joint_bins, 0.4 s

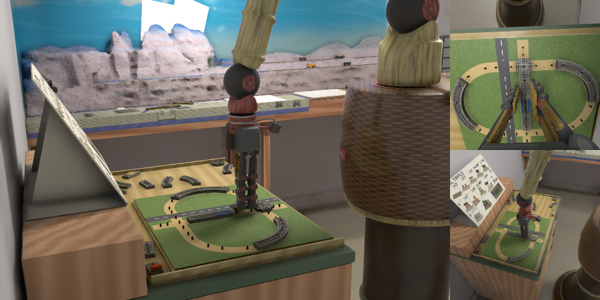R joints -21 26 45 91 1 18 3, 493 183 57, 0 0 -100, -30 95 0, 23. Torso joints 410. Base. Camera 595 1295 468, -5 -97 -25, -100 6 -3

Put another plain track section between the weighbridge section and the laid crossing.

128 129 128 127 128 127 128 26 128 128 128 128
